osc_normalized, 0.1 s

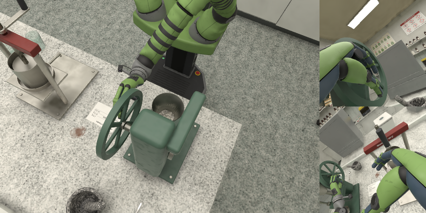R 522 -267 462, 22 84 -49, 91 -36 -21, 118, tips 15 -28 141, 23 110 144, 6 110 144. L 805 99 275, 90 19 -40, -39 -9 -91, 36, tips 15 -16 147, 23 -67 144, 6 -67 144. Camera 1059 346 989, -43 -17 -89, -46 89 5

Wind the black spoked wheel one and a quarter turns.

[-0.006, 0.000, 0.002, 0.000, 0.000, 0.000, -1.00, 0.000, 0.000, 0.000, 0.000, 0.000, 0.000, 0.000, 0.000, 0.000, 0.068, 0.001, -0.101, 0.000, 0.000, 0.000, 0.63, 0.000, -0.021, 0.003, 0.000, -0.051, 0.001, 0.000, 0.027, 0.000]
